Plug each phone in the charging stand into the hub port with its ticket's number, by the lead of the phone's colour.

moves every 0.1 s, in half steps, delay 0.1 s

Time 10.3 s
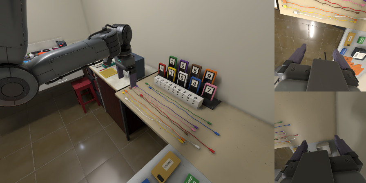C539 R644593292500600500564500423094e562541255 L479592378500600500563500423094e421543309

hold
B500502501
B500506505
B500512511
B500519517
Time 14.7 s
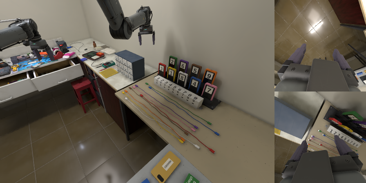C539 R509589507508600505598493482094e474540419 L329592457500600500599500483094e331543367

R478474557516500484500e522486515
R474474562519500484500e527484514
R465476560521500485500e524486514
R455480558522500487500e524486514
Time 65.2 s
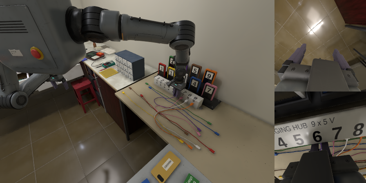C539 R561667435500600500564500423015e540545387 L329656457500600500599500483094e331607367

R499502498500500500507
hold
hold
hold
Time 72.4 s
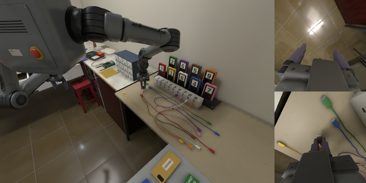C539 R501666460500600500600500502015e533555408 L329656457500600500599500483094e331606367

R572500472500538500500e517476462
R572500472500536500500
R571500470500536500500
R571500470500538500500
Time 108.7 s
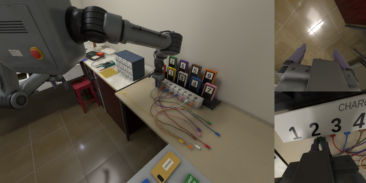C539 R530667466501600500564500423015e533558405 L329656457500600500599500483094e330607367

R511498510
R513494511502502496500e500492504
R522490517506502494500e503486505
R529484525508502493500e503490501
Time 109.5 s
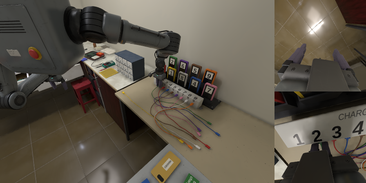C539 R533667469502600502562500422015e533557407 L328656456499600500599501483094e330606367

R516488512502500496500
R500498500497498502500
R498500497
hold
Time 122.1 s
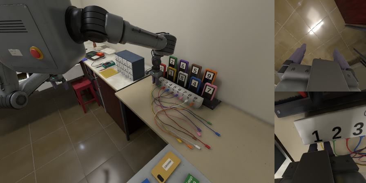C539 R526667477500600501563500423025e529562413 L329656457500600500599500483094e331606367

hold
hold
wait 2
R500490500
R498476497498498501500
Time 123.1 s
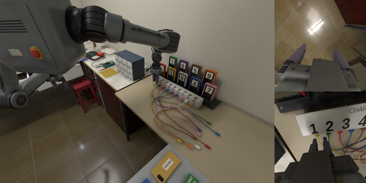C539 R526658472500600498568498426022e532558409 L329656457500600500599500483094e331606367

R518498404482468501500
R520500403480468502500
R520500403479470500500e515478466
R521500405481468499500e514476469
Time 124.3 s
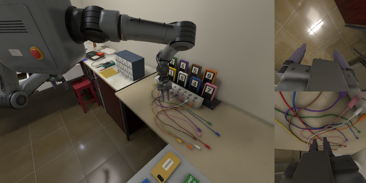C539 R538657409513591461598483493022e540545385 L329656457500600500599500483094e331607367

R523498408482468501500
R523498405482470501500
R524498407482470501500
R523498408482468501500
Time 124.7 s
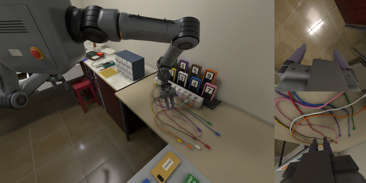C539 R543657388523586454597484519022e540541378 L329656457500600500599500483094e331607367

R523498408484468500500
R522498406483470498500
R523498408481470499500
R522500411482470501500
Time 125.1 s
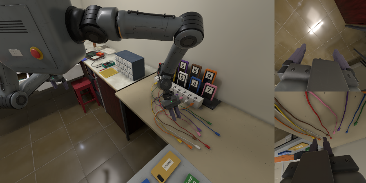C539 R547656368534579449590489543022e540537372 L329656457500600500599500483094e331607367

R522506415484470500500
R520512423484472500500
R515518438487476501500
R512520453491482501500
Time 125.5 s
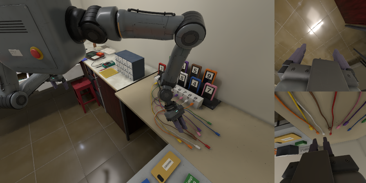C539 R552658350545573448578497563022e540535369 L329656457500600500599500483094e331607367

R507516468493488500500
R505510481496492500500
R502506492
hold
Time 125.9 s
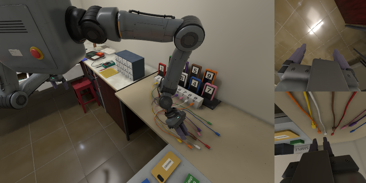C539 R553661344549571449572500569022e540538370 L329656457500600500599500483094e331607367

hold
hold
R502504499500500500496
R506510494
R513520486500502500500
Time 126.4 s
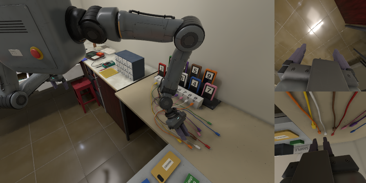C539 R554662343549571449572500569022e540538370 L329656457500600500599500483094e331607367

R518526480500504500500
R520530479
R520532479500502500500
R517528481
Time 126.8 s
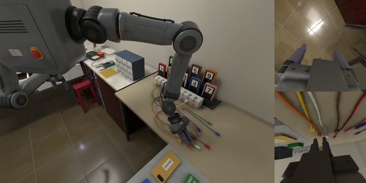C539 R558668339548571448573500568018e539542371 L329656457500600500599500483094e331607367

R514520485
R510512489
R506508494
hold
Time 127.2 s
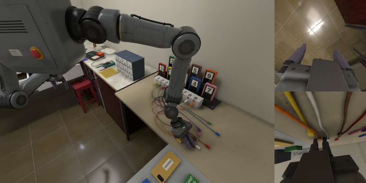C539 R560672336548571448574500568018e539546372 L329656457500600500599500483094e331607367

hold
R502502499500500500482
hold
hold
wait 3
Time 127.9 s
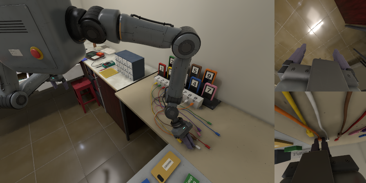C539 R560672336548571448574500568012e539546372 L329656457500600500599500483094e331606367

hold
hold
R499494498503504501500
R500482500507506500500
R501464506513510499500
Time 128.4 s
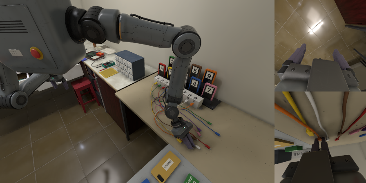C539 R560671336547572448575499566012e539546371 L329656457500600500599500483094e331607367

R503450512520514498500
R507444524527518498500
R511442535530520499500e494412462
R516444546530522499500e488422460
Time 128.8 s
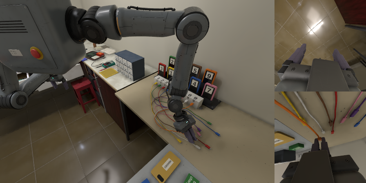C539 R561660339543579455582488556012e540531366 L329656457500600500599500483094e331607367

R518450554530522499500e485432462
R523456563530522499500
R525460571530522499500
R526460573530520499500
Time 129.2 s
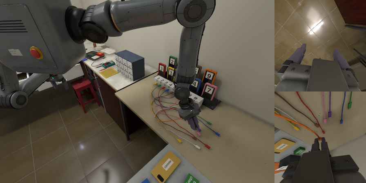C539 R566649352537587467590476537012e536516358 L329656457500600500599500483094e331606367

R526460573531520498500
R526460573531522498500
R527458574530522499500
R529456573530522499500
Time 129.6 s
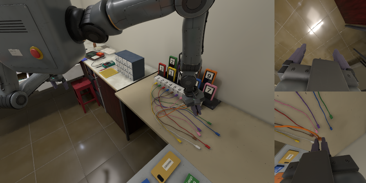C539 R572640368535592482593468516012e533508353 L329656457500600500599500483094e331606367

R528454572530522499500
R527454570531520498500
R530454571531520498500e488498475
R530454571530522499500
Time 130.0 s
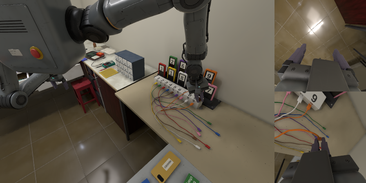C539 R578630384534594498594466493012e530504349 L329656457500600500599500483094e331606367

R528452572530522499500
R529452569529522497500
R529452569529520497500
R530452571531520498500
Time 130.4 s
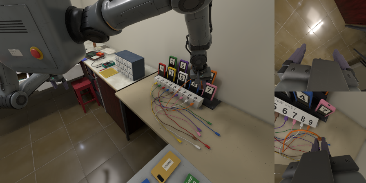C539 R585620400537592513590468470012e528505345 L329656457500600500599500483094e331606367

R531454570531522498500
R535460568530522499500
R537466571530520499500
R543474570531522498500
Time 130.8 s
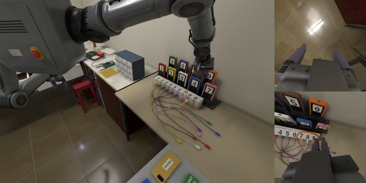C539 R593610415541587527583476449012e528507344 L329656457500600500599500483094e331606367

R547482568530522496500
R550490566529520497500
R553498564529520497500
R552506558527518498500
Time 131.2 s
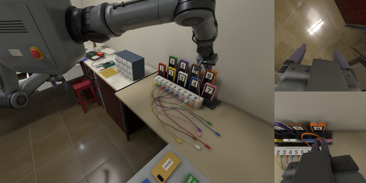C539 R604607429548579539573488432012e532513348 L329656457500600500599500483094e331606367

R546512552522516499500
R538516541515512498500
R530518531511508498500
R520516518506504499500
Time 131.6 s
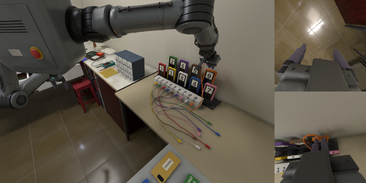C539 R613609440554572544565498424012e536521356 L329656457500600500599500483094e331606367

R512512509
hold
R500502500
hold
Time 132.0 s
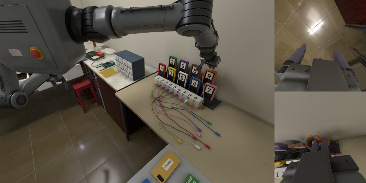C539 R616611442555571545564499423012e538523359 L329656457500600500599500483094e331606367

hold
hold
hold
hold
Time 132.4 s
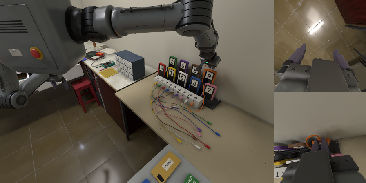C539 R616612442555571545564499423012e538523359 L329656457500600500599500483094e331606367

hold
hold
hold
R498510501500502500500
R498518501
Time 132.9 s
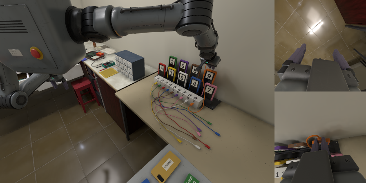C539 R616612442555571545564499423012e538523359 L329656457500600500599500483094e331606367

R498518501
R500514500501500502500
R499514498
R496514498498500501500
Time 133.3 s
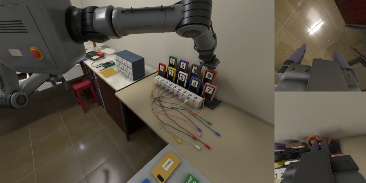C539 R615615442554571545563500423012e538525361 L329656457500600500599500483094e331606367

R495512499497500502500
hold
hold
R494518497496498505500
R491524496494498506500
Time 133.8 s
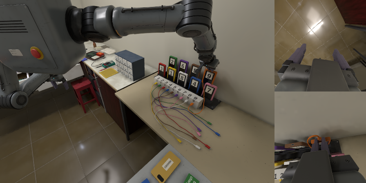C539 R615616442555571544563500422012e538525361 L329656457500600500599500483094e331606367

R488528495
R486528496494498506500
R485530495
R486528496
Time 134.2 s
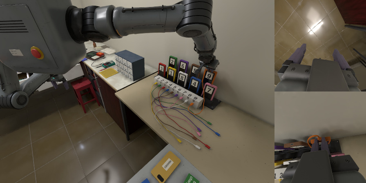C539 R615617442554572544564500423012e538525361 L330656457500600500599500483094e331606367

R494514497498500501500
R500502500502502499500
R503498501502502499500
hold
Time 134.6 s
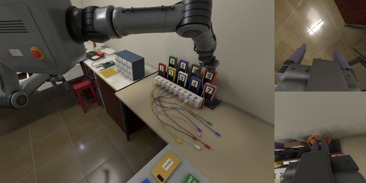C539 R615617441554571545563500423012e538525361 L329656457500600500599500483094e331607367

hold
hold
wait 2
R501498502500500500510
R500498500500500500507
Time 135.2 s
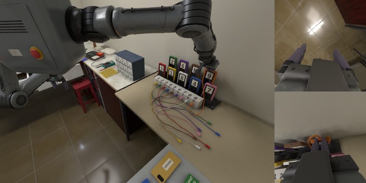C539 R615617442555571545563500422012e538525361 L329656457500600500599500483094e331606367

R500498500
hold
hold
hold
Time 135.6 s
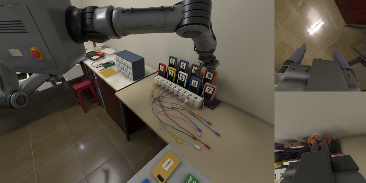C539 R615617442554571544563500422012e538525361 L329656457500600500599500483094e331606367

hold
hold
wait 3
R494492494
R486482487499498498500
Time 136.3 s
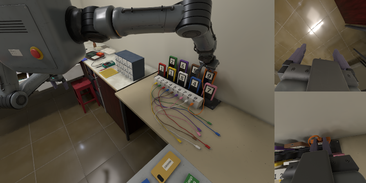C539 R615617442555571545563500422019e538525361 L329656457500600500599500483094e331606367

R474470471495496499500
R461466453489492502500
R458478436480486502500e477462449
R459496429473480502500e478466458
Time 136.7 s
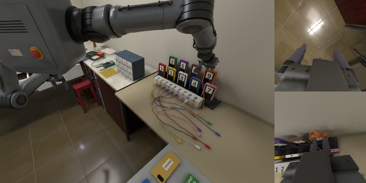C539 R610611436553573543566497425019e535519354 L329656457500600500599500483094e331606367

R461512430470478501500e483472471
R466522434470476501500
R470526437470476501500
R472526436469478502500
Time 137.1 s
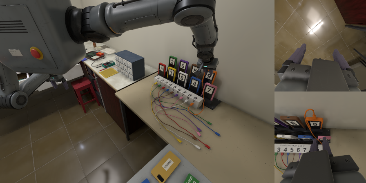C539 R601612421546581535577483438019e531512347 L329656457500600500599500483094e331606367

R470526437470478501500
R472524436469478499500
R471526434468478500500
R473526437470478501500
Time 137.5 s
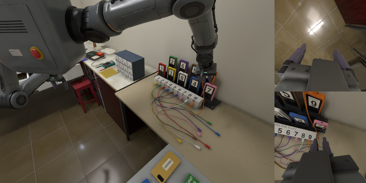C539 R594618406541589523586471458019e530508346 L329656457500600500599500483094e331607367

R471526438470478501500
R471528438470478501500
R469530439470478501500
R468532442469478502500
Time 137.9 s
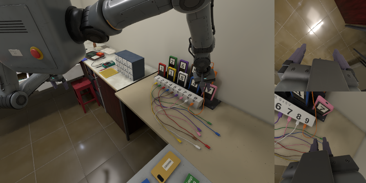C539 R588624393537592509592465481019e529504347 L329656457500600500599500483094e331607367

R467534443469478502500
R464534447470478501500
R466534446469478499500
R465536448469478499500
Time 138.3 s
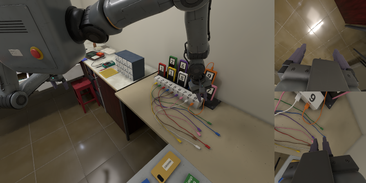C539 R580631380536593493593465505019e530504351 L329656457500600500599500483094e331607367

R465538448470478501500
R465538448470478501500
R465538448470478501500
R466536450470480501500
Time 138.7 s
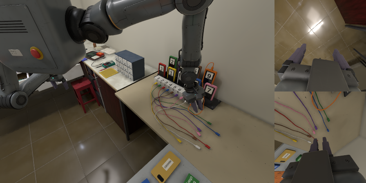C539 R572639369538590478591469529019e534507356 L329656457500600500599500483094e330607367

R471536450469478499500
R472538449469478499500
R477538449470478501500
R482540450470478501500
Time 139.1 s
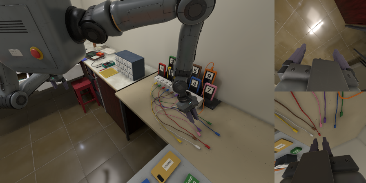C539 R565647358542584465584478549019e537515361 L329656457500600500599500483094e330607367

R489540453470480501500
R494540457472480500500
R499534463477482500500
R502528468481486499500
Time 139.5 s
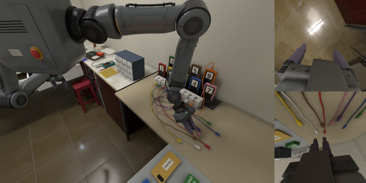C539 R562656348547576455575492566019e539528366 L329656457500600500599500483094e330607367

R505518481488492500500
R503512489493496500500
R501504495496498500500
hold
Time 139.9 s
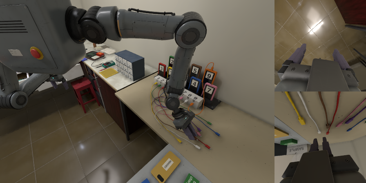C539 R563661343551571451570499571019e540536369 L329656457500600500599500483094e331606367

hold
hold
R503506498
R508512493
R514520487
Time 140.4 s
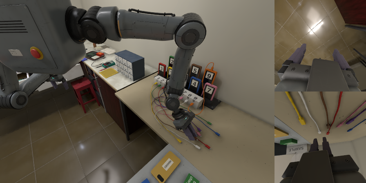C539 R563661342551570451570500572019e540536369 L329656457500600500599500483094e331607367

R519526482500502500500
R520532479
R520532479502502499500
R518528483
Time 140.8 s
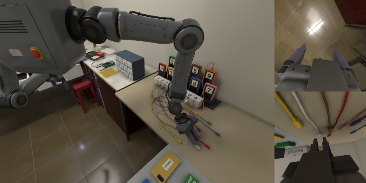C539 R567667338550570450570500571019e539541370 L329656457500600500599500483094e331607367

R515520486
R510512489
R506508494
hold
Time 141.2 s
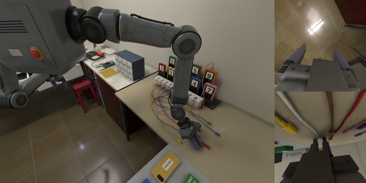C539 R570672335550570450571499571019e539545370 L329656457500600500599500483094e331607367

hold
R500504500501500502482
hold
hold
hold
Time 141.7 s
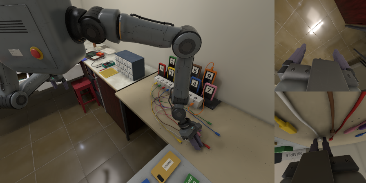C539 R570672335550571450571500571013e539545370 L329656457500600500599500483094e331606367

hold
hold
R504494502503502498500
R504484507509506499500
R502470515513510499500
